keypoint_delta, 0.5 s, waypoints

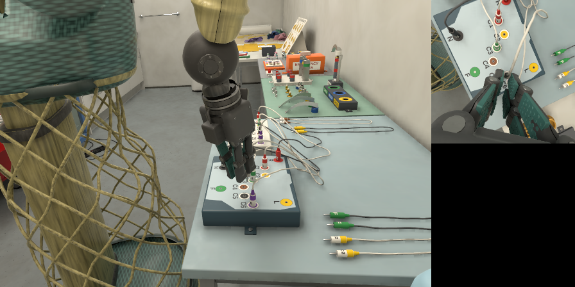R 29 297 503, 18 97 18, 70 0 -72, 11. Base. Camera 424, -3 43 90, 100 7 0

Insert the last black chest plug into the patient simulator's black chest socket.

R482536492525491512510492527 B500500500
